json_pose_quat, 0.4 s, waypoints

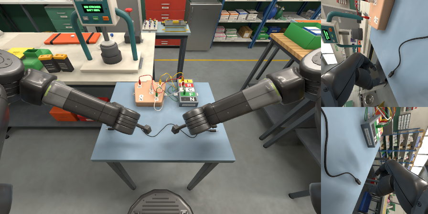R 406 -236 67, -2 -68 -74, 100 -4 1, 11, tips 15 28 124, 15 65 126, 6 43 74, -10 40 66, -21 39 59. L 414 225 67, 1 67 -74, -100 0 -2, 12, tips 15 -28 124, 15 -66 125, 6 -43 74, -10 -40 66, -21 -39 60. Base. Head 0 49. Camera 74 0 559, 65 0 -76, 0 -100 0
{"right": {"position": [0.406, -0.236, 0.067], "rotation": [0.253, 0.674, 0.644, -0.259], "gripper": 0.011, "thumb": [0.015, 0.028, 0.124], "index": [0.015, 0.065, 0.126], "middle": [0.006, 0.043, 0.074], "ring": [-0.010, 0.040, 0.066], "little": [-0.021, 0.039, 0.059]}, "left": {"position": [0.414, 0.225, 0.067], "rotation": [0.261, -0.661, 0.658, 0.249], "gripper": 0.012, "thumb": [0.015, -0.028, 0.124], "index": [0.015, -0.066, 0.125], "middle": [0.006, -0.043, 0.074], "ring": [-0.010, -0.040, 0.066], "little": [-0.021, -0.039, 0.060]}, "base": [0.000, 0.000, 0.000], "head": [0.000, 0.857]}

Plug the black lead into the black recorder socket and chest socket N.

{"right": {"position": [0.397, -0.238, 0.037], "rotation": [0.329, 0.633, 0.612, -0.342], "thumb": [0.016, 0.028, 0.124], "ring": [-0.010, 0.040, 0.065], "little": [-0.022, 0.039, 0.059]}, "left": {"position": [0.405, 0.227, 0.037], "rotation": [0.337, -0.619, 0.627, 0.332], "index": [0.015, -0.066, 0.126], "middle": [0.006, -0.043, 0.075]}, "head": [-0.002, 0.855]}
